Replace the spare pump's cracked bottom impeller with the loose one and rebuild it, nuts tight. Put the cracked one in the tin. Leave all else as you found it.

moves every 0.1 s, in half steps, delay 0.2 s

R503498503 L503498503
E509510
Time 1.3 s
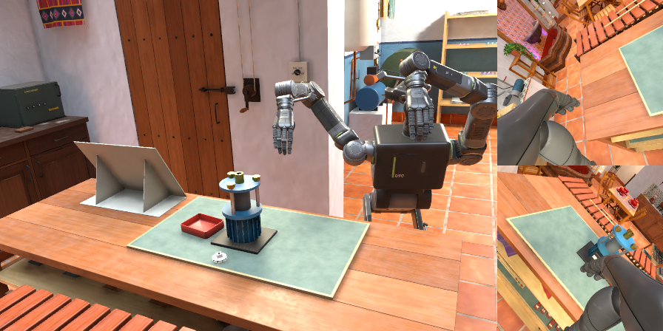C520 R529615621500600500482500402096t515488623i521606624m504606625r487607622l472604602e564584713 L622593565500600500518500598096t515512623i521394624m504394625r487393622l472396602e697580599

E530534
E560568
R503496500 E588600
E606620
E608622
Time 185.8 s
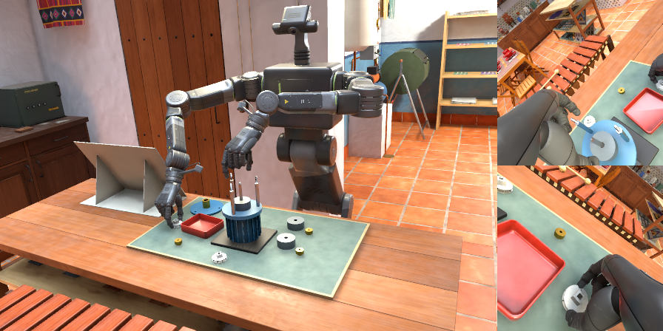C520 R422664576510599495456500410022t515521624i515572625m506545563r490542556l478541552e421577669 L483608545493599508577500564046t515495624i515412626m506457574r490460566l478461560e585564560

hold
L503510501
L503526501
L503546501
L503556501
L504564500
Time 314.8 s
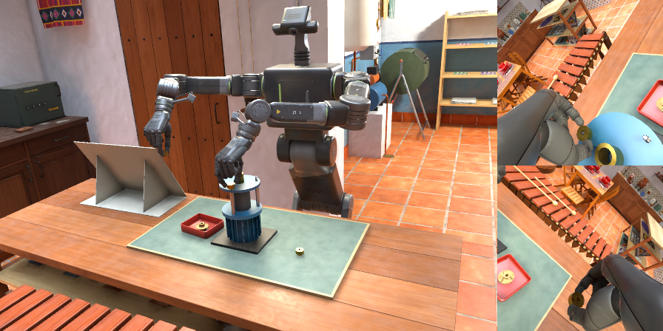C520 R418602588500600500467500406010t515528624i515561625m507545562r490543556l478542550e417558689 L477612534500600501578499562014t516473623i515433625m507455563r490457556l478459551e575572562

L503500501499382498500t499498501i500503500m499501510r500503510l501502508
L504502503499380498500t499497501i500505500e390480552
L504502503499406498500t500496500i500505500e407474550
L505498502499450498500t500495500i500502500l500500501
L507498501501484497500t500497499i500503499e480488514
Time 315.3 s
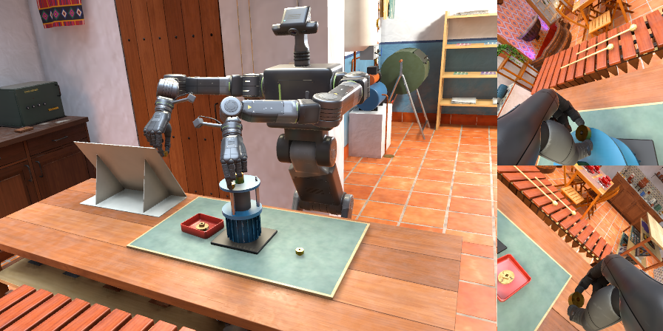C520 R418602588500600500467500406010t515528624i515561625m507545562r490543556l478542550e417559689 L477613534499600500498500600012t515472624i515434625m506457572r490460565l479461558e556571570

Lt501493498i501508498m500500498r500499498l500499498
L507498501500524500500t500491497i501511497m500500497r500500497l501500497
L505498502500568500500t500489497l501500497
L505498502502604499500m500500497r500500497l501500497e594504451
L507498501502618499500m500500497r500500497
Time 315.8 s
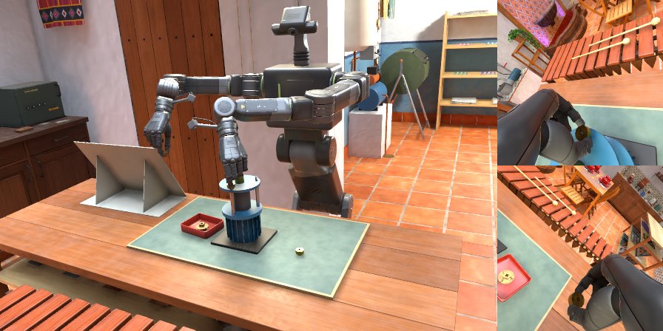C520 R418602588500600500467500406010t515528624i515561625m507545562r490543556l478542550e417558689 L477613533500600500487500599009t516470624i515436625m506456571r490460564l479461557e551568573

L507498501500614500500m500500497l500500498
L505498502501610502500t498490497m500500497r500500497l500500498
L504498500501604502500e546516489
L504498500501600502500i502510497m500500497r500499497l500499498
L504496498499594503500
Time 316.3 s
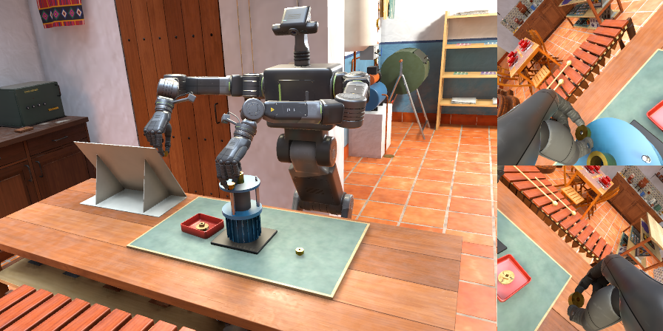C520 R418601588500600500467500406010t515528624i515561625m507545562r490543556l478542550e417558689 L477613534501600500575499566008t517470624i515436625m506456567r490460560l479461554e572571563

L504498498501592502500t497490497m500500497
L502498499501592502500m500499498r499499498l500499499e452502515
L501496502501586502500t497494498i501507498r500499499
L501496502499556503500t499498500i501502500m500500501
L502496504501518502500t499500500i500499500r500501501l500501501
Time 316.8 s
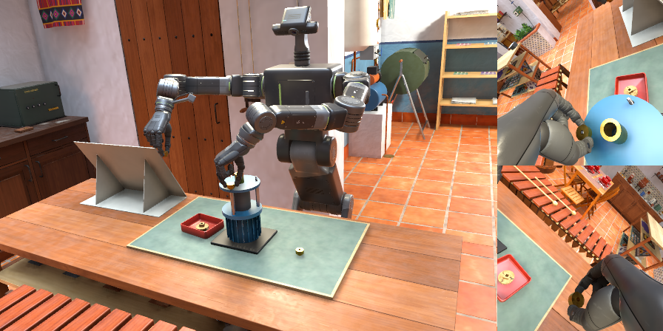C520 R418601588500600500467500406010t515528624i515561625m507545562r490543556l478542550e417559689 L477613533501600500600499491008t518469624i515436625m506456563r490459557l479459552e571574564

L504496500500470500500t499500500i500498500r500501501
L505496497500434500500t499501500i500497500
L504496500498416501500t499501499i500497500e557490481
L504494503498412501500t500502499i500497500
L503494505500410500500t499502500m500501503r500500502l501500502e514504497
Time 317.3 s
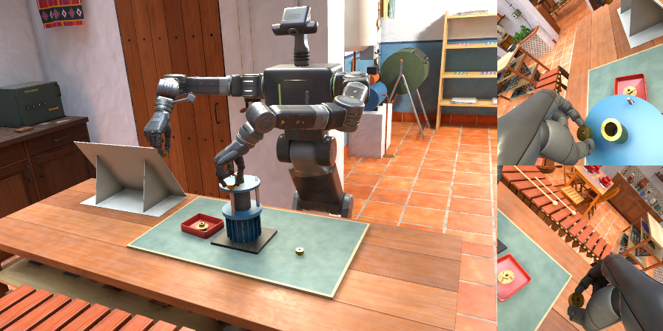C520 R418602588500600500467500406010t515528624i515561625m507545562r490543556l478542550e417558689 L477613533501600501600499504012t518472624i516434625m506456564r490459558l478460552e570573564

R502498504 L502498504500402500500t498502500m500500506r500500504e483528506
L499502503500392500500t497499501i499502500m500500509r500500508l501501507
L500500500498388501500t498496500i499504500l500501506
L503500501498394501500i500504500
Rt501510498i502488496 L504498500500432500500t500495500i500505500
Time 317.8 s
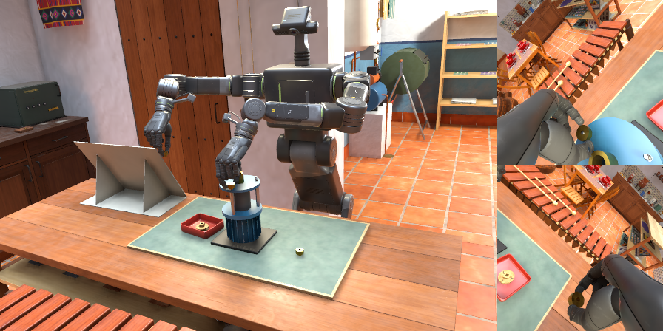C520 R418601588500600500467500406010t515528624i515561625m507545562r490543556l478542550e417559689 L477613534500600500562499579014t515474624i515432625m506457572r491460564l479461557e572574563

Lt501500500i500501500
L504498500500494500500t501496499i501505499r500500499l500500499
Rt501512497 Lt501491497i501509497m500500497r500500497l501500497
Lt501488497i502511497
Li501510497m500500497r500500497l501499497
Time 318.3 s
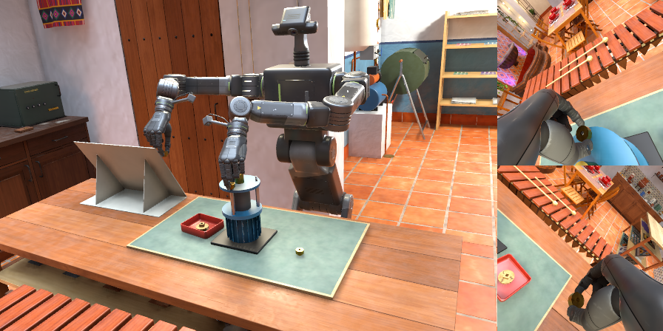C520 R418602588500600500467500406010t515527625i516560625m507545562r490543556l478542550e417558689 L477613533499600500526500597011t515472625i515435626m506456574r490460566l479461560e563573567

L505498502501524497500t501485495i502515495m500500497r500500497l501500497
L505498502502566499500t501483495i502516495m500500497e543506483
L505498502500596500500t501483495i503518494m500500497r499500497l500500498
L506498499501606502500t499484495m500500497r499500497l500500498
L504498500501606502500t496484495m500500497e533502490
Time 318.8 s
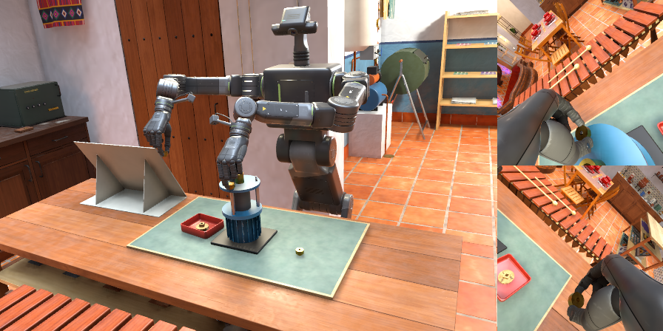C520 R418602588500600500467500406010t515527624i516561625m507545562r490543556l478542550e417558689 L477613534501600500552499585008t518469624i515437625m506456569r491460561l480461555e567574565

L501498502501600502500m500500497r500499497l500499498
L502498504499592503500t493485495m500500497
L500498504502572504500
L504498503501548502500e478494504
L504498496499534503500m500499499r500499499l500499499
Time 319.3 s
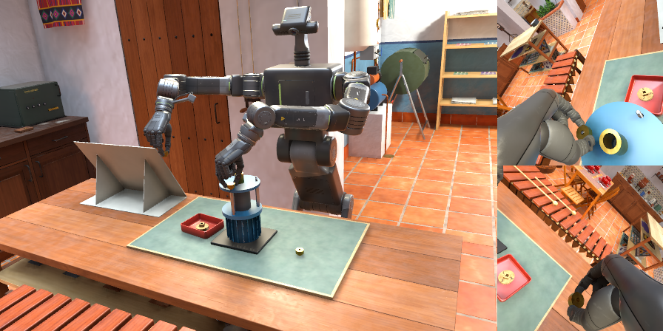C520 R418602588500600500467500406010t515527624i516561625m507545562r490543556l478542550e417558689 L477613534501600500597499524007t521468624i515436625m507456565r490459557l479460552e574576563

L504498496498530501500
L504498496500530500500t492484495r500498499
L504498494500530500500
L504498494500530500500
L504498498500492500500
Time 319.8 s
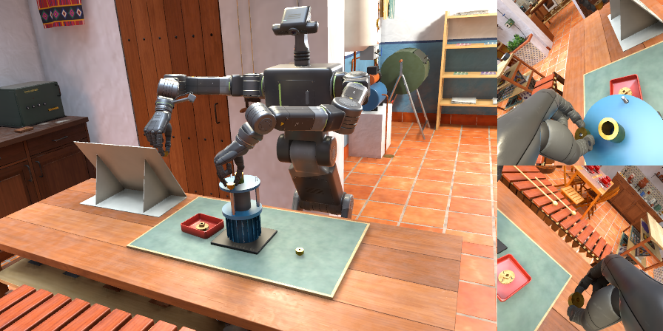C520 R418601588500600500467500406010t515527624i516561625m507545562r490543556l478542550e417558689 L477613535500600501599500486005t521468624i516439625m507455563r490458556l478459551e568575565

Lt490486494
hold
hold
L501498493t494486495i501511496
L502498499500500500500
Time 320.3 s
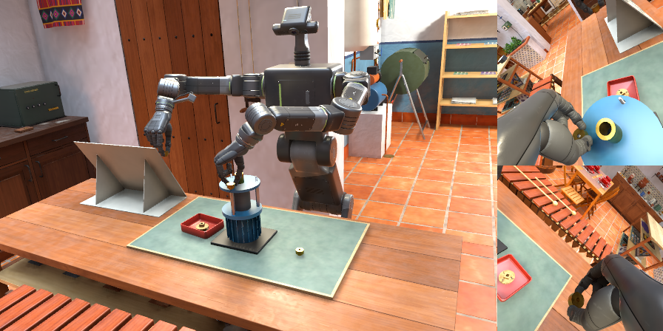C520 R418601588500600500467500406010t515527624i516561625m507545562r490543556l478542550e417558689 L477613536500600501599500486003t517467623i517443624m507455563r490457556l478459551e568575565

hold
Lt495484495i502509497
hold
hold
R513498496500498500500 L501498493498498501500t498492497i500504498
R527500487500496500500 L499498489t500501500i499500500
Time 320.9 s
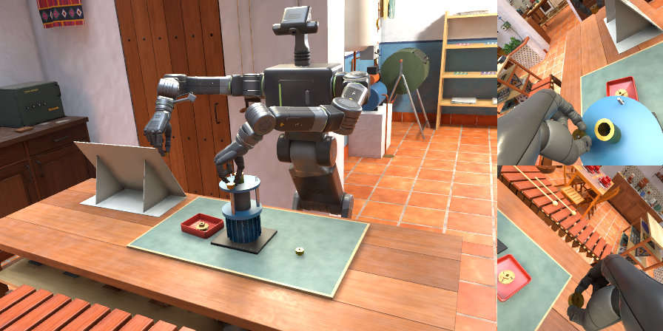C520 R418601588500600500467500406010t515527624i516561625m507545562r490543556l478542550e417558689 L477613536500600502599500486002t516467623i517444623m507455563r490457556l478459551e568576565

R548502476500492500500 L501498488498498501500t500501500i499499500
R565504465500490500500 Lt499501500i499498500
R582504457500488500500 Lt498501499i500497500
R595504453500486500500e513490440 L504496494t497501499i500497500
R598506454500484500500 L504484496t496507500i499489501m500501504r500501504l500500502
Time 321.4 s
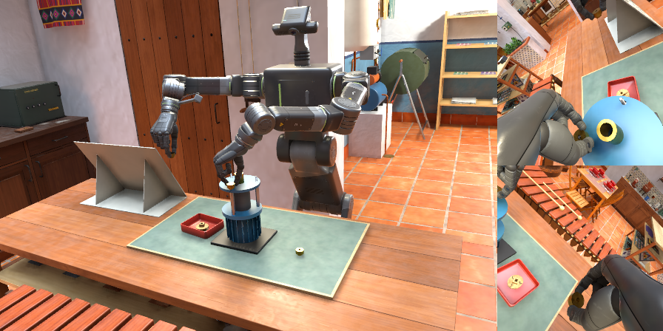C520 R426602584501600500471500404010t515527624i516561625m507545562r490543556l478542550e417558684 L477613535500600501599500486006t518470624i517443624m507455563r490457556l478459551e567575565

R598506454498484501500 L505468497t495508500i498487501m500501506l500501503
R597504452498484501500 L508446498t495508500i498488501m500500506r500502507l501502506
R598504454500484500500 L515440499499496498500t498503501i499495501m500500506l500501504
R596504455500486500500e533496426 L540450496499486498500t500500501i500500501m500500505r499500503
R596506455500486500500e536494429 L566470490500474500500m500501504r500500502l500500502
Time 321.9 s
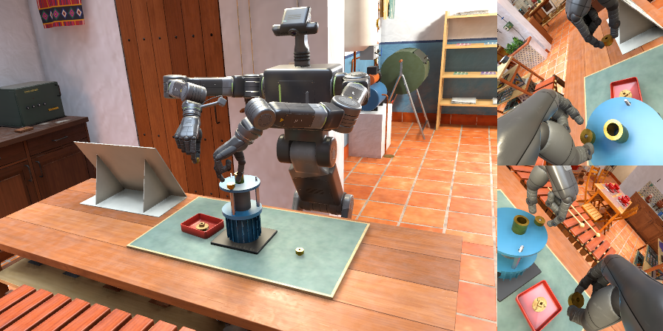C520 R450604570500600500484500401010t515527624i516561625m507545562r490543556l478542550e421557667 L477608534500600501599500487021t514478624i515429625m507456568r490458560l478460554e567573565

R589504458498486501500 L588488483500466500500t501499500i500501500m500500502r500500502
R580506463500486500500 L595496480500464500500m500500501
R556502473 L596500482500464500500l501500501e600502491
R537500484499494498500 L594498483500464500500r500501501l501500501
R518498496 L594498483500464500500
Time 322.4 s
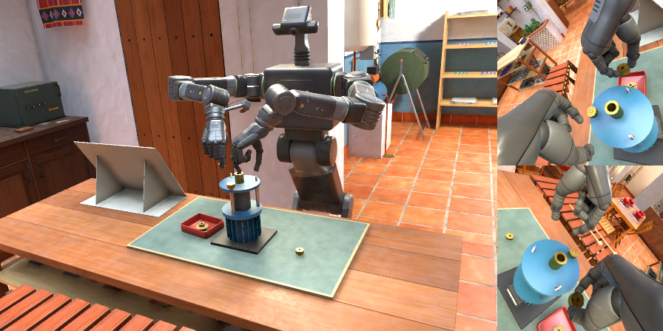C520 R472606559500600500497500400010t515527624i516561625m507545562r490543556l478542550e429557650 L493601530500600500600500509021t515478625i515428625m507457573r490459565l478461558e586572560

L592498484500464500500l500500501
R499498503 L593498481500464500500
L593498481500464500500
L593500481502464499500
L592500483501464497500
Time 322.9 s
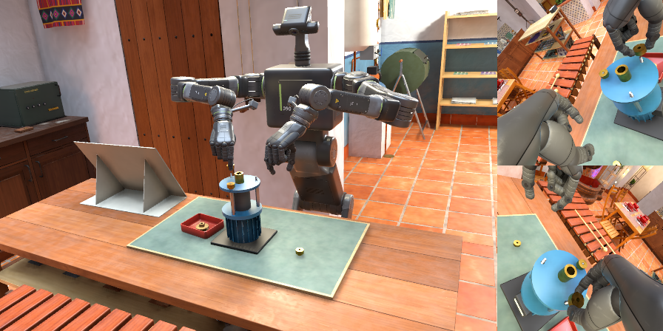C520 R477607556501600500500500400010t515527624i516561625m507545562r490543556l478542550e432557646 L517601524499600500592501540021t515478624i515428625m507457574r490460566l479461559e611572560

L594498483499464498500e571490525
L594498483499464498500
L590498483500466500500
L580498485500468500500
L562498490500476500500
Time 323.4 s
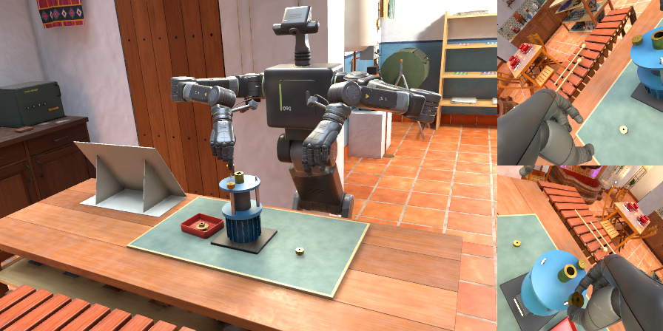C520 R477607556501600500500500400010t515527624i516561625m507545562r490543556l478542550e432557646 L541601518500600500574500567021t515478624i515428625m507457574r490460566l479461559e630571566

L542498495500484500500
L521498497499492498500
hold
hold
hold
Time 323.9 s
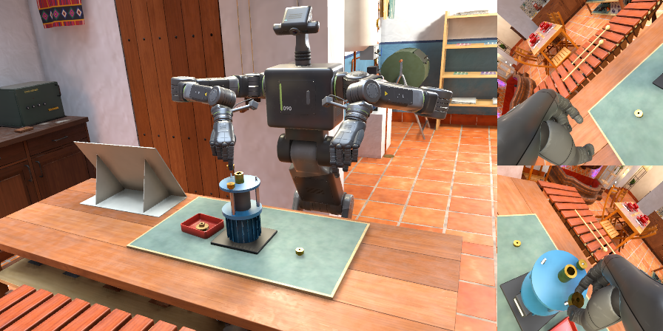C520 R477607556501600500500500400010t515527624i516561625m507545562r490543556l478542550e432557646 L556602515499600500560501580021t515478624i515428625m507457574r490460566l479461559e639571571

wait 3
L496498506
hold
R499498503 L496498506
hold
hold
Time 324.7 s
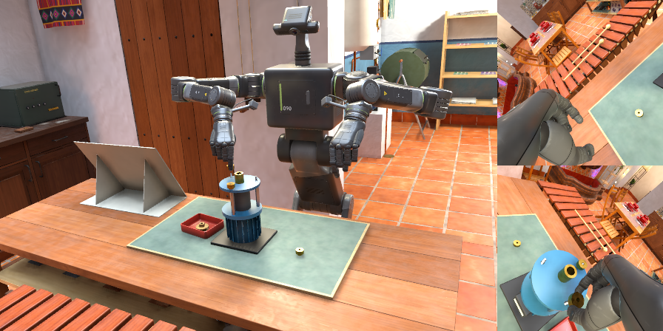C520 R477607556501600500500500400010t515527624i516561625m507545562r490543556l478542550e432557646 L556602515500600500560500580021t515478624i515428625m507457574r490460566l479461559e638571570

hold
R499500503 L499496503
R499502503
R500506500
R500508500
R499508503
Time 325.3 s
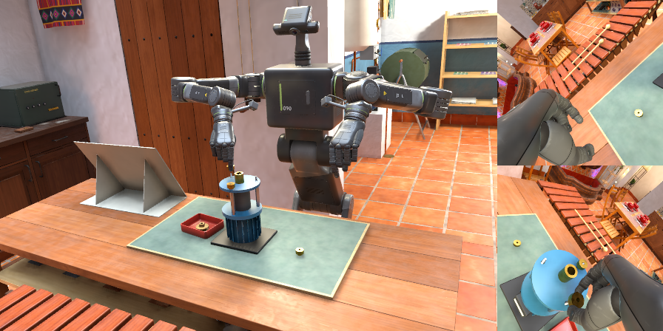C520 R477607556501600500500500400010t515527624i516561625m507545562r490543556l478542550e432558646 L555602515500600500560500580021t515478624i515428625m507457574r490460566l479461559e638571570

R499508503
R499508503
R499508503
R499508503
R500510504
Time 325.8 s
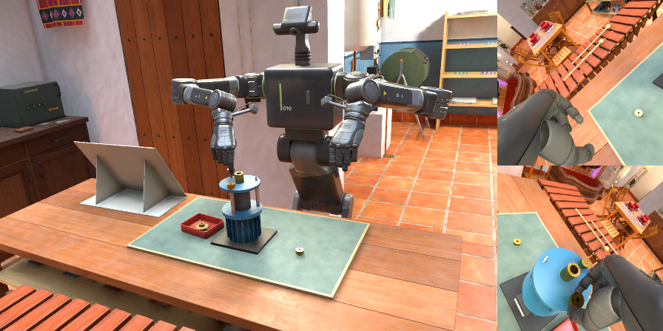C520 R477610555501600500500500400010t515527624i516561625m507545562r490543556l478542550e432559646 L555601515500600500560500580021t515478624i515428625m507457574r490460566l479461559e638571570

R500508504
hold
R499498503
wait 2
R499498503501544502500e514510480
R499498503501588502500
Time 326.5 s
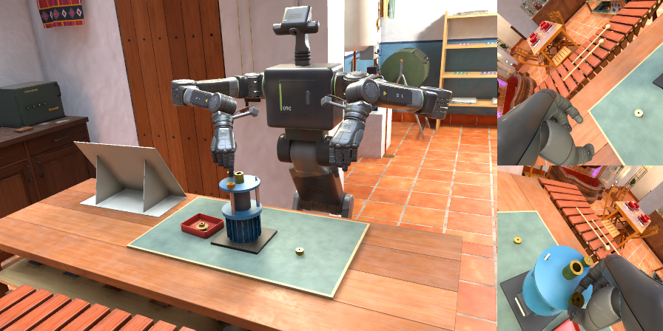C520 R477612555501600500500500400010t515528624i516561625m507545562r490543556l478542550e432560646 L555601515500600500560500580021t515478624i515428625m507457574r490460566l479461559e638571570

R502498504500612500500
R502498504500616500500e567486433
R502498504501618502500e581484429
R502496504501618502500t504511497
R503498505501620502500e595494435
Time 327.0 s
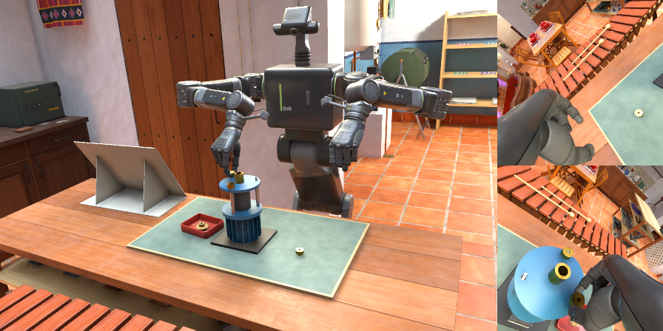C520 R477612555501600500444501417010t513528624i516561625m507545562r490543556l478542550e440560635 L555601515500600500560500580021t515478624i515428625m507457574r490460566l479461559e638571570

R503498505501618502500e601474443
R504496503501618502500
R504496503501614502500t502508498i501489497e602504458
R504498504500578500500t501503500i501496499
R505496502500528500500t500499500i501500500
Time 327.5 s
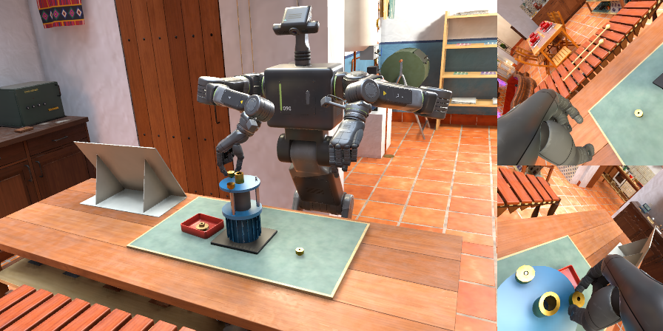C520 R476612555500600500400500506009t514529624i515562625m507545562r490543556l478542550e463557620 L555601515500600500560500580021t515478624i515428625m507457574r490460566l479461559e638571570

R504498503499464498500t499498500i500500499e477478512
R502498504499414498500t500497500i500500499e441452529
R498498505499390498500t500496500i500499499e423444543
R498498505502384499500t500496500i500501500
R499498503500384500500t500498500
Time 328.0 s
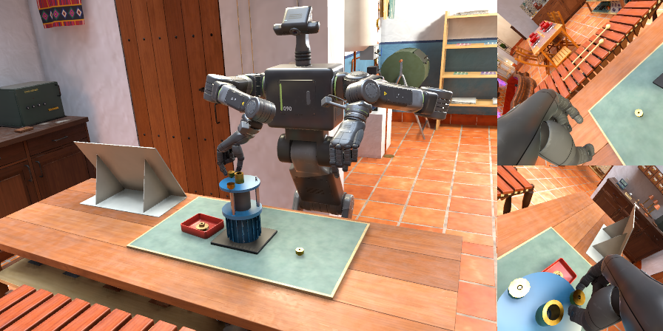C520 R477612555500600500402500522013t514528624i515567626m507545562r490543556l478542550e465554619 L556602515500600500560500580021t515478624i515428625m507457574r490460566l479461559e638571570

R497498504500382500500i500501500
R497496504499382498500i500502500m500499505r500499502l500499501
R497496504499384498500t501502501i500497500m499498512r500497511l501497509
R497496504499390498500t501504501i500494500e434516561
R497496504499398498500t500504500e449510554
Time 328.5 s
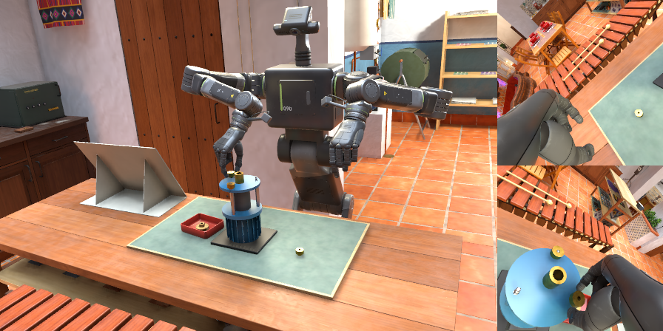C520 R477612556500600501432501427016t514525624i515568626m507545563r490543556l478542551e444548634 L555601515500600500560500580021t515478624i515428625m507457574r490460566l479461559e638571570

R496496502497424499500t500506500i500495500r500500502e469506536
R498498501499462498500t500503499i501495499
Rt501507498i502491497m500500498r500500498l500500499
Rt501509497i502491497m500500497r500500497l501500497
R499498503499522498500t500505498i500494498m500500497e502510495
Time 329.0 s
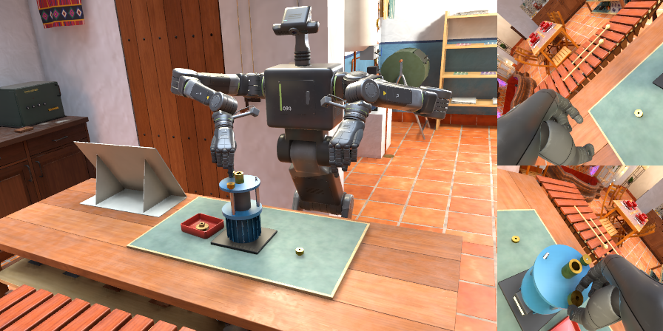C520 R476612556499600500499500400010t515528625i515564626m506543574r490540566l479539559e433551646 L555601515500600500560500580021t515478624i515428625m507457574r490460566l479461559e638571570

R500498504499562498500t500505499i500495499m500500497r500500497l501500497e514520478
R499498503500596500500t501506499m500500497r500500497
R499496503500612500500t502507499i501493498m500500497l500501498
R499496503501618502500i501491498m500500497r500500497l500501498
R499498503501618502500t502509498i501491497m500500497l500501498e584496430
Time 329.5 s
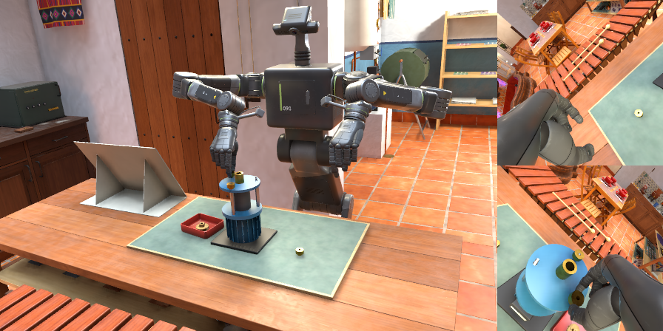C520 R477612556501600501464501407009t514529624i515564626m506543570r490540562l479539556e436553641 L555601515500600500560500580021t515478624i515428625m507457574r490460566l479461559e638571570

R499498503501618502500t503510498i502489497m500500497r500501497l500501498e593494432
R499496503501618502500t503511497i502488496m500500497l500501498
R499496503501618502500i502489497r500501498
R499498503501618502500m500501498r500501498l500501499
R500498504501602502500t502506498i501493498r500501499e588522461
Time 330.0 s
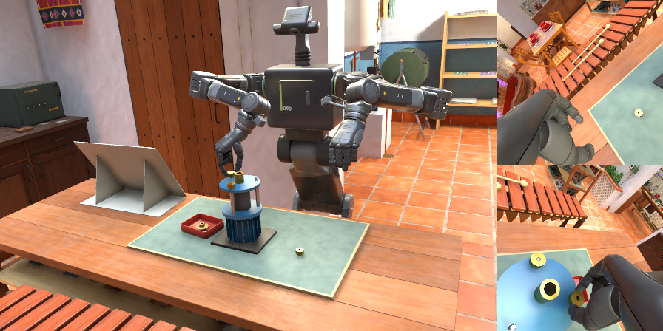C520 R476612556501600500404501473008t514530624i516563625m506544566r490541559l479541553e456553624 L555602515500600500560500580021t515478624i515428625m507457574r490460566l479461559e638571570

R500496504501558502500t501501500i500499500m500500501r500500501l500500501
R499496503500504500500t500499500i500501500l500499501
R499496503500444500500t500498501i500501500e462472519
R497496504500402500500t500497500i500501499e435448535
R498498505500386500500t500496500i500501499
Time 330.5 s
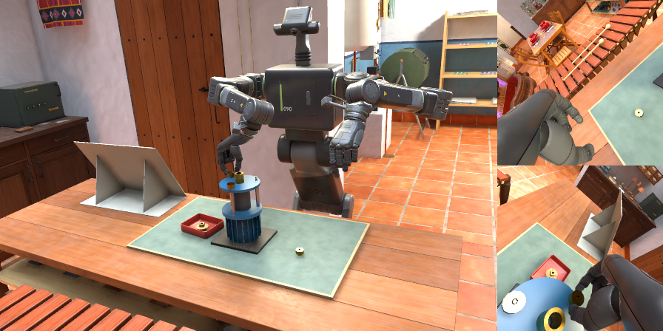C520 R477612556500600500411500546010t514530624i516565626m506544565r490541558l478541552e470557617 L556602515500600500560500580021t515478624i515428625m507457574r490460566l479461559e638571570

R498500505500382500500t500496500i500503500
R499498503499384498500i500503500m500500501r500500501
R499496503499382498500t501499500m500499505r500499504l501499503
R499496503499384498500m500500506r500499504l501499504e419504567
R499498503499386498500t501506500i499496500m500500508r500499507l501499506
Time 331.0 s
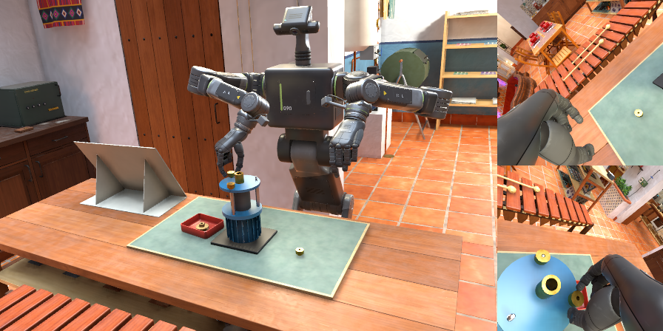C520 R476612556500600500412500453016t514525624i516569625m506544565r490541558l478541553e450548629 L555601515500600500560500580021t515478624i515428625m507457574r490460566l479461559e638571570

R499496503499394498500r500500505e442514558
R499496503499404498500e460508545
R498496501497438499500t500504500i500495500l500500501
Rt500502499i501496499
R497498499499496498500t500507498i501493498m500500498r500500498l500500499
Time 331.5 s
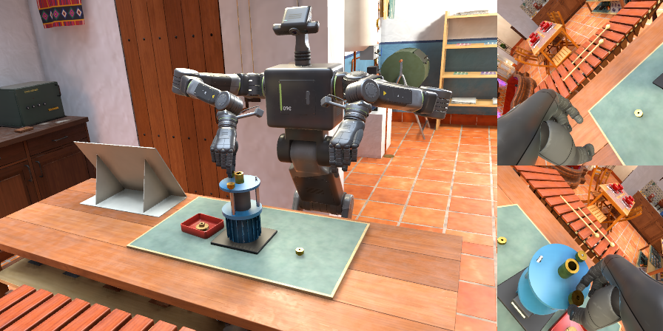C520 R477612556500600501489501401011t515529625i515567626m506543574r490540566l479539559e434550644 L555601515500600500560500580021t515478624i515428625m507457574r490460566l479461559e638571570

R498498501t500512497i502489497m500500497r500500497l500500497
Rt500513496m500500497l501500497
R499498503500520500500m500500497r500500497e504506494
R499498503500558500500m500500497r500500497l501501498
R499498503500592500500m500500497l500500498
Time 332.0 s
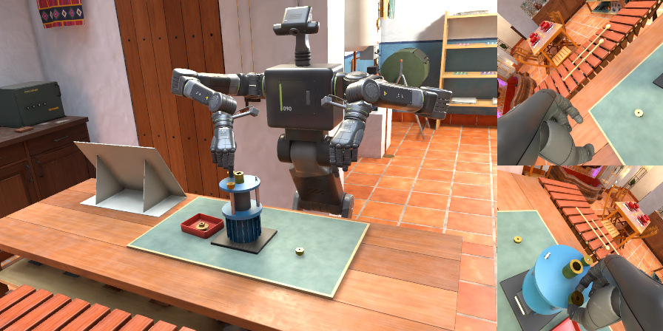C520 R477612556500600500500500400009t516529624i516564625m506543572r490540564l479539557e433551646 L556601515500600500560500580021t515478624i515428625m507457574r490460566l479461559e638571570

R498498501500612500500t501509498i501493498m500500497r500500497l500500498
R498498501500618500500m500500497r500500497l500500498
R498498501501616502500t501511497i500492497m500500497l500501498
R497498504501618502500t502513497i501491497m500500497r500501498l500501498e592496433
R497498504500618500500m500500497r500501498l500501498
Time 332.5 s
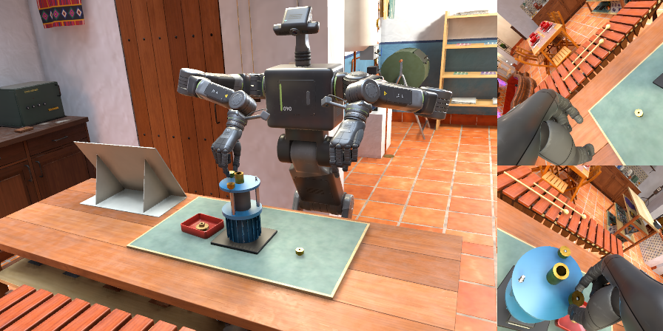C520 R477612556501600500439500421009t515529624i516564625m507544568r490540560l479540554e443550635 L556601515500600500560500580021t515478624i515428625m507457574r490460566l479461559e638571570

R499496503500618500500t502512497i501492498m500501498
R500498504502618499500m500501498r499501499l500501499
R500498504503604501500t501507498i500494499m500501499
R501498506501560502500t500501500i500498500m500499501r500500501
R501498506500508500500t500498500i501500500m500499501l500499501
